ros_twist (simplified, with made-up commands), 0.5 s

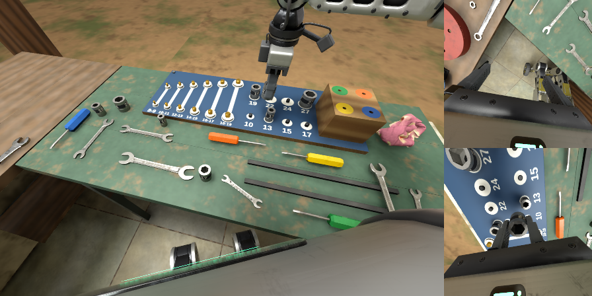R 471 -226 106, 0 0 -100, -90 43 0, 34. L 328 406 216, 0 0 -100, 0 -100 0, 110. Base. Head -12 55. Camera 110 -15 388, 56 -12 -82, -21 -98 0

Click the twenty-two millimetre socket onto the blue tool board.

right_twist: {linear: {x: 0.107, y: -0.092, z: -0.046}, angular: {x: 0.00, y: 0.00, z: 0.00}}
right_gripper: {position: 0.000}
left_twist: {linear: {x: 0.000, y: 0.000, z: 0.000}, angular: {x: 0.00, y: 0.00, z: 0.00}}
left_gripper: {position: 0.110}
cmd_vel: {linear: {x: 0.000, y: 0.000}, angular: {z: 0.000}}
head: {pan: 0.00, tilt: 0.00}
